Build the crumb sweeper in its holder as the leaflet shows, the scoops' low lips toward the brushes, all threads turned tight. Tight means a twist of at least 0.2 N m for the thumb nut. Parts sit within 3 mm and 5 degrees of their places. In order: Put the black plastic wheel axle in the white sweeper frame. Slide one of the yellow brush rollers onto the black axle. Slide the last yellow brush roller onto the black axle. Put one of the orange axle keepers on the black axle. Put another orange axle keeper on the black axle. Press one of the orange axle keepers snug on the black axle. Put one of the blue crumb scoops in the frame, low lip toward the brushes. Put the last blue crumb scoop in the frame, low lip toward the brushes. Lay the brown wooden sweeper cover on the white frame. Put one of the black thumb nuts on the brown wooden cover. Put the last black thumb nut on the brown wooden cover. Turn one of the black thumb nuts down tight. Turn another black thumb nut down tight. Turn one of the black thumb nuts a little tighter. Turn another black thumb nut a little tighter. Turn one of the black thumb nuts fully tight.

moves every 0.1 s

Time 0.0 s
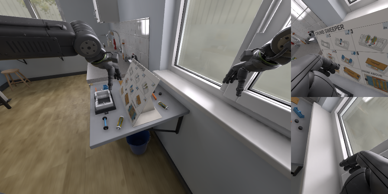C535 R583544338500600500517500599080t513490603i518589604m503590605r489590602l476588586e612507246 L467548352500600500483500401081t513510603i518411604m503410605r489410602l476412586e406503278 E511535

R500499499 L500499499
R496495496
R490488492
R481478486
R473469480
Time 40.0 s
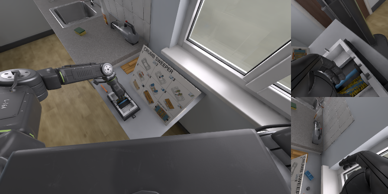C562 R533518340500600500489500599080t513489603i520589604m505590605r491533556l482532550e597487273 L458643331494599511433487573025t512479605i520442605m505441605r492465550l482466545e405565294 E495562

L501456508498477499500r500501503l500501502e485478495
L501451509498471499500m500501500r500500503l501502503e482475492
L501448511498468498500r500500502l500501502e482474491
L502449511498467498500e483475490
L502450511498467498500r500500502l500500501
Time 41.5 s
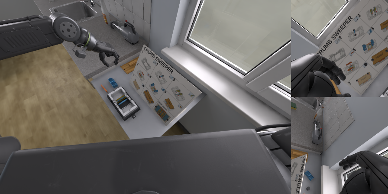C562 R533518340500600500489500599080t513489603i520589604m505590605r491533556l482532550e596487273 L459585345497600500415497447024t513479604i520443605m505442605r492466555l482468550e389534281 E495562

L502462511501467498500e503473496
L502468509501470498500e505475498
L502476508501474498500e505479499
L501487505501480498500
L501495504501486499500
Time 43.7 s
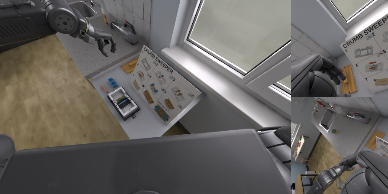C562 R506491329403492479479571568080t513489603i520589604m505590605r491533556l482532550e610501275 L460575350500600500444500417024t513479604i520443605m505442605r492466555l482468550e391525280 E495562

R551430536410522586500
R571450549404518587500
R586478557400514588500
R592508556400510588500
R592532547404507587500
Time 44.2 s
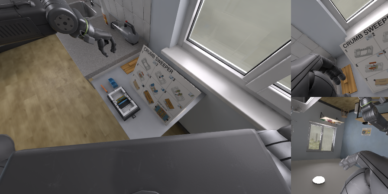C562 R534471351470437572406533490080t513489603i520589604m505590605r491533556l482532550e620515273 L460575350500600500444500417024t513479604i520443605m505442605r492466555l482468550e391525280 E495562

R585550532410505584500e521544486
R574565517415505580500e519544484
R564593508417509570500e517545482
R556628502419516552500e514544481
R549654493422519531500
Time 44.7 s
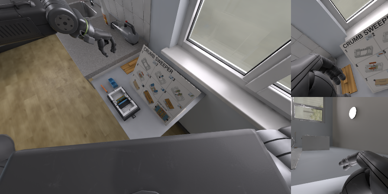C562 R566505362497544590430435529080t513489603i520589604m505590605r491533556l482532550e627533266 L460575350500600500444500417024t513479604i520443605m505442605r492466555l482468550e391525280 E495562

R541660477428517514500
R532644461435513506500
R524619451444509502500
R517592449453506501500e502516486 Le501500501
R511567454464503500500e501510489
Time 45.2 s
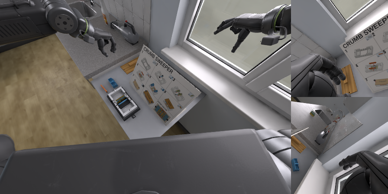C562 R580563347499597523447480582080t513489603i520589604m505590605r491533556l482532550e630547258 L460575350500600500444500417024t513479604i520443605m505442605r492466555l482468550e391524280 E495562

R507544466474502500500e501504493
R503523479485501500500e501501497
hold
R500503496
hold
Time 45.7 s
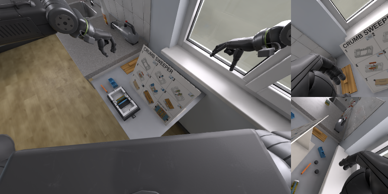C562 R582575338500600500448499586080t513489603i520589604m505590605r491533556l482532550e630548255 L460575350500600500444500417024t513479604i520443605m505442605r492466555l482468550e391525280 E495562

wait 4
R499498499
R498498499
hold
hold
hold
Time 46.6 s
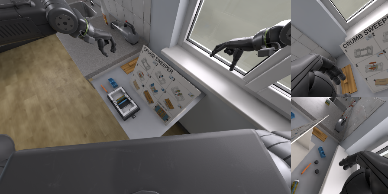C562 R582575338500600500448500586080t513489603i520589604m505590605r491533556l482532550e630548255 L460575350500600500444500417024t513479604i520443605m505442605r492466555l482468550e391525280 E495562

hold
R500500498
R500502498499499500500
R501504498499498500500
R502507498498497500500
R502509498498495500500e500505502 Le501499501
R502512498498494500500e499506503
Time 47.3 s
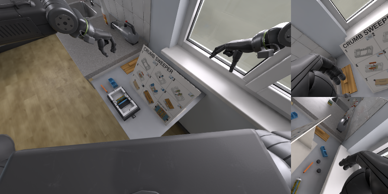C562 R582577338500600498446501584080t513489603i520589604m505590605r491533556l482532550e630549255 L460575350500600500444500417024t513479604i520443605m505442605r492466555l482468550e391525280 E495562

R502514499497492501500e499509504 Le501500501
R502517499497491501500e499508504
R500519499497490501500e498511506
R498521499497488501500e498511508
R495522499497487501500e498510509
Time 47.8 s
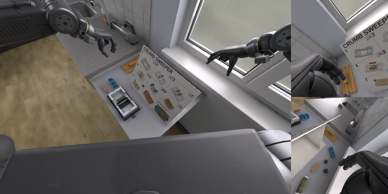C562 R583584338499600494435504576080t513489603i520589604m505590605r491533556l482532550e630553257 L460575350500600500444500417024t513479604i520443605m505442605r492466555l482468550e391524280 E495562

R493523499497485502500e497510512
R492523500497484502500e497508513
R490522501498483502500e496507516
R489521501499483501500e496506516
R488520501499483501500e495506518
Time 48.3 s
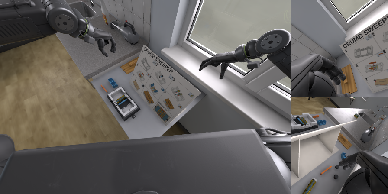C562 R580594338499599490420505559080t513489603i520589604m505590605r491533556l482532550e628556262 L460575350500600501444500417024t513479604i520443605m505442605r492466555l482468550e391524280 E495562

R489519501499483500500e495504518
R489517501500483500500e495502518
R491514501500484499500e495500518
R492512501500485499500e496499515
R494510501500487499500e496497515
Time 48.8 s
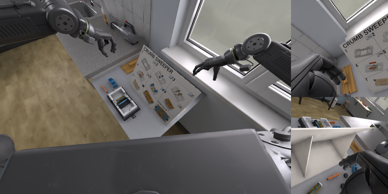C562 R576601339502599489408506539080t513489603i520589604m505590605r491533556l482532550e627557269 L460575350500600500444500417024t513479604i520443605m505442605r492466555l482468550e391524280 E495562

R496508501501489499500e496498513
R497506501501491498500e497496511
R498504501501493498500e497498509
R499503500500494499500e498497507
hold
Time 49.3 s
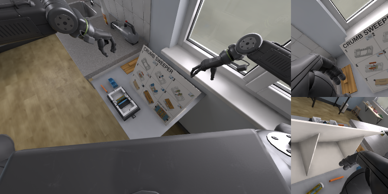C562 R575604340505599490404507526080t513489603i520589604m505590605r491533556l482532550e625555273 L460575350500600500444500417024t513479604i520443605m505442605r492466555l482468550e391524280 E495562

hold
hold
hold
hold
R498504499500496499500t500505501i500492501m500494500
R497509500500492499500t500511501i500486501m500489500
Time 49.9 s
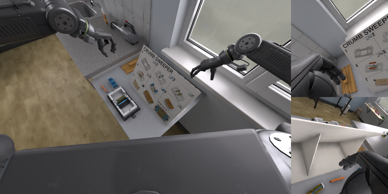C562 R575604340505599490403508524080t513490603i520587605m505589605r491533556l482532550e625555274 L460575350500600500444500417024t513479604i520443605m505442605r492466555l482468550e391524280 E495562

R495515501499486499500t500511501i500486501m500488500
R494520501498482498500t500513500i500489500m500488500
R493525501497479498500t500512500i500489500m500488500e487513523
R492527501497477497500t500512500i500489500m500488500e485509526
R491527501498476497500t500505500i500498500m500498500e484505528
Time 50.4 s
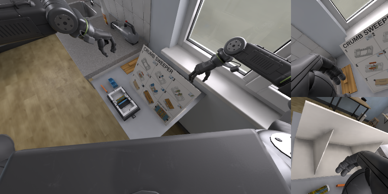C562 R573613341510599489401510499047t513509605i520567606m505570605r491533556l482532550e621560281 L460575350500600500444500417024t513479604i520443605m505442605r492466555l482468550e391524280 E495562

R491527501498475497500t501520497i499492499m500491498r500501498l501501498e483503528
R491528501499476497500t500503500i500498500m500496500r500501500l501500500e482502529
R492528501499476497500t500502500m500495500e481499529
R492529501499476497500t501511498i500493499m500493499r500500499l500500499e480499528
R492529500499475496500t500498500i501500500m500499500r501500500l500500501e478499528
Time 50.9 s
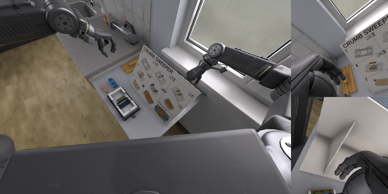C562 R570625342517598491407513465031t513518604i519562605m505562605r491534556l482533550e614560292 L460575350500600500444500417024t513479604i520443605m505442605r492466555l482468550e391524280 E495562

R492529500499475496500m500501500r500499500e477499527
R492529500500475496500r500500501l500500501e475499528
R492530501500476497500i500502500e474499527
R492530501500476497500e473499525
R493529501500478497500e472500524
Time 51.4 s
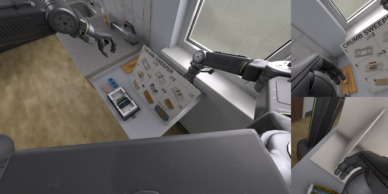C562 R567638342524597497426517435034t513516604i520563605m505563605r492534556l482533550e604560303 L460575349500600500444500417024t513479604i520443605m505442605r492466555l482468550e391524280 E495562

R494527500500481497500e473501522
R495523500501485497500e478502516
R497519499501489498500e482504513
R498511499
R499505499
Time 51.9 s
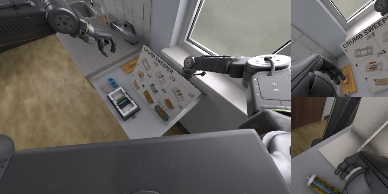C562 R566647343527596503442519421034t513516604i520563605m505563605r492534556l482533550e596561309 L460575349500600500444500417024t513479604i520443605m505442605r492466555l482468550e391524279 E495562

hold
hold
hold
R501506499
R503512498499499499500
R505517498
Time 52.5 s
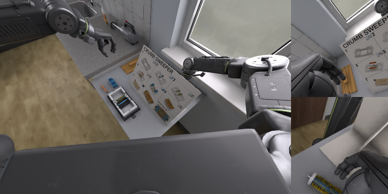C562 R566649343527596503442519421034t513516604i520563605m505563605r492534556l482533550e595562309 L460575349500600500444500417024t513479604i520443605m505442605r492466555l482468550e391524280 E495562

R505517498
R504514499
R503510499
hold
hold
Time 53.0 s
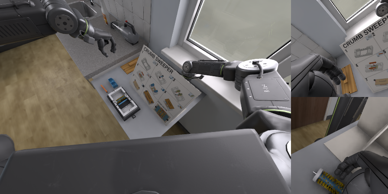C562 R567655343528596503443519420034t513516604i520563605m505563605r492534556l482533550e593565309 L460575349500600500444500417024t513479604i520443605m505442605r492466555l482468550e391524280 E495562

hold
hold
Rt500505500i500495500m500496500
hold
Ri500495500m500496500
Rt500504500i500495500m500496500
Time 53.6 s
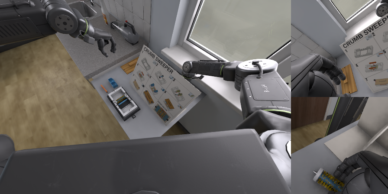C562 R567655343528596503443519420025t513520604i520558605m505559605r492534556l482533550e593566309 L460575349500600500444500417024t513479604i520443605m505442605r492466555l482468550e391524280 E495562

Ri500495500m500496500
Rt500503500i500495500m500496500
Rt500503500i500495500m500496500
Rt500499500i500499500m500496500
Ri500501500m500498500
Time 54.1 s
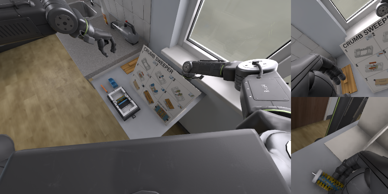C562 R567655343528596503443519420020t513521605i520553606m505554605r492534556l482533550e593565309 L460575349500600500444500417024t513479604i520443605m505442605r492466555l482468550e391524280 E495562

Rt500505499i499497499r500500499
Rt501511498i499495499m500498499r500500498l500500498
Rt501514497i499493498m500496498r500500497l501500498
R500497498
R500494498i499493498m499495498r500500498l501501498
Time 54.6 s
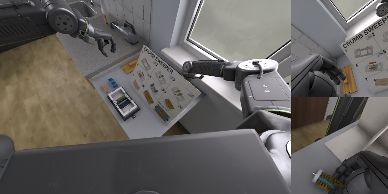C562 R568655343528596503443519420017t513524604i520552605m506554605r492534553l482533548e593565309 L460575349500600500444500417024t513479604i520443605m505442605r492466555l482468550e391524280 E495562

R500484499r500500498l501500498
R499469499t501512497r500500498e507478502
R499454499501501500500r500500498l500500498e512466500
R498441499501502500500e515456497
R497433498502503501500r500500498l500500498e516454495
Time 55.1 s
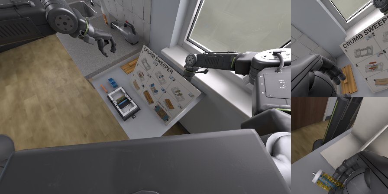C562 R567639343528596504442520421017t513524604i520552605m505554605r492534550l482533545e598556308 L460575349500600500444500417024t513479604i520443605m505442605r492466555l482468550e391524279 E495562

R495429498502504501500e516456491 Le501500501
R494427497503505501500r500501498l500500498e515457489
R492427497503507501500e513458487
R489427496505509502500e512459485
R486429496506512502500
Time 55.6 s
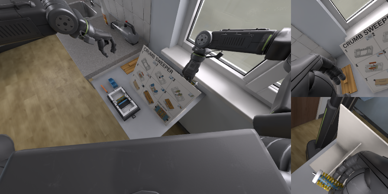C562 R564610342526596508435524428017t513524604i520552605m505554605r492534548l482533543e605537303 L460575349500600500444500417024t513479604i520443605m505442605r492466555l482468550e391524280 E495562

R483429494507515502500r500501499l500501500
R479431492509519502500
R474436490510524501500e510475481
R470444488510528501500e507476483
R466455486509531500500e503477487
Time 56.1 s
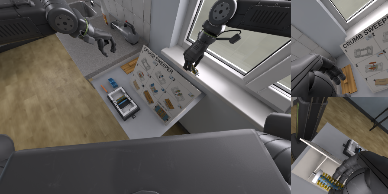C562 R554584339528595512416530455017t513524604i520552605m505554605r492535548l482534543e610526295 L460575350500600500444500417024t513479604i520443605m505442605r492466555l482468550e391524280 E495562

R465468484507533500500
R463480482505534501500
R461490481504534501500
R458499480502534502500
R455507480500534503500
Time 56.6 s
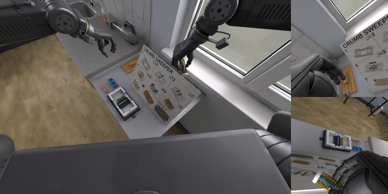C562 R539578332532595504405532501017t513524604i520552605m505554605r492535548l482534543e609519293 L460575350500600500444500417024t513479604i520443605m505442605r492466555l482468550e391524280 E495562

R451515480498534505500
R447522481496533507500
R444528482496531509500e465488525
R442532483496529510500e458489529
R442535485496526510500e454500533
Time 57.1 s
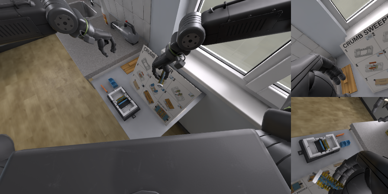C562 R516588324521597487413525542017t513524604i520552605m505554605r492535548l482534543e597513301 L460575350500600500444500417024t513479604i520443605m505442605r492466555l482468550e391524280 E495562

R441537487496523510500e455512536
R442540489497521510500
R442541492498519510500
R443544494498517510500
R445546496499514509500
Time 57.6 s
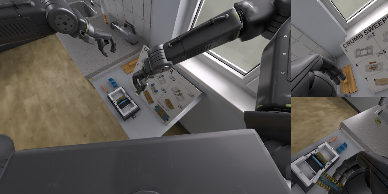C562 R492604320505597478425518564017t513524604i520552605m505554605r492535548l482534543e577520315 L460575349500600500444500417024t513479604i520443605m505442605r492466555l482468550e391524280 E495562

R447548497499512508500
R450551498500511507500
R454555499500510506500e456559514
R459559500500508505500e464566508 Le501500501
R467560501500506504500e472571501
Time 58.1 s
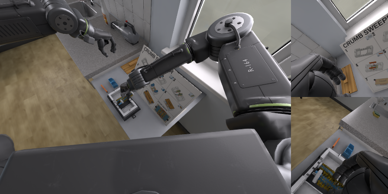C562 R473626320494597476433514573017t513524604i520552605m505554605r492535548l482534543e559542322 L460575349500600501444500417024t513479604i520443605m505442605r492466555l482468550e392524280 E495562

R475559501e481570496
R485554500501503502500t500512497i499493498r499501499l500501499
R492545499
R497532499
R500519499
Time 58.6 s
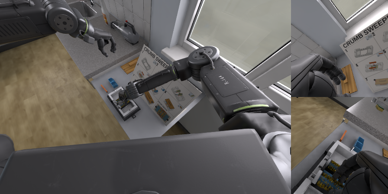C562 R467644320491597476436513576017t512524604i520552605m505554605r491536547l481535542e553564320 L460575349500600500444500417024t513479604i520443605m505442605r492466555l482468550e392524279 E495562

hold
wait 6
R502500499
hold
hold
hold
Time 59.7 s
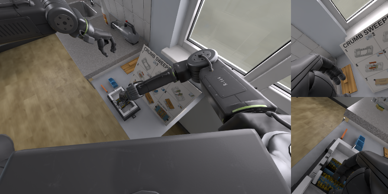C562 R467646320491597477436512576017t512524604i520552605m505554605r491536547l481535542e553566320 L460575349500600500444500417024t513479604i520443605m505442605r492466555l482468550e392524280 E495562

R501499500500501500500
R500499501500503500500
R498500502499504501500
R498502502499504501500t502512496m501495498
R499505501
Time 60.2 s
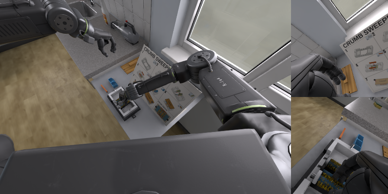C562 R466646321490597476439512578017t512524604i520552605m505554605r491536547l481535542e553567320 L460575349500600500444500417024t513479604i520443605m505442605r492466555l482468550e392524280 E495562

R501506500
R501507499
R501506499
R501506498
R501506499
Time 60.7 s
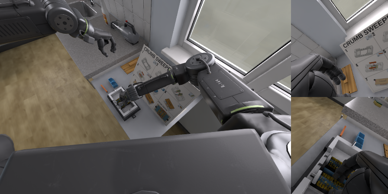C562 R466649321490597476439512578016t512524604i520552605m506554605r491536547l481535542e552569319 L460575349500600500444500417024t513479604i520443605m505442605r492466555l482468550e392524280 E495562

R501507499
R501507499
R501507499
R501499499
Rt502513497m499498500
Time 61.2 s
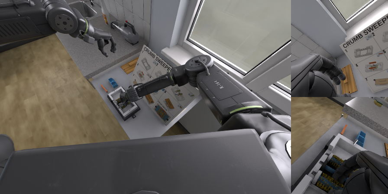C562 R466651321489597477439512578016t512523604i520551605m506553604r491536547l481535542e552571319 L460575350500600501444500417024t513479604i520443605m505442605r492466555l482468550e391524280 E495562

hold
hold
hold
hold
Rt502511497i499494498 L493500494500499500500
